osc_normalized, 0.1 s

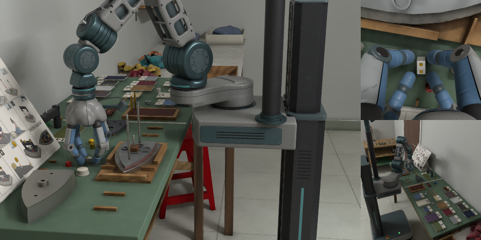R 418 349 23, 0 0 -100, 57 82 0, 34, tips 0 -27 158, 26 0 157, 0 26 157, -26 0 157. Base. Camera -12 1470 493, 15 -94 -31, -99 -15 -2

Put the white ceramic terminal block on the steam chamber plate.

[0.000, 0.000, 0.000, 0.000, 0.000, 0.000, 0.64, 0.000, 0.033, -0.001, -0.034, 0.000, -0.001, 0.000, -0.026, -0.002, 0.027, 0.000, -0.001, 0.000, 0.000, 0.000]
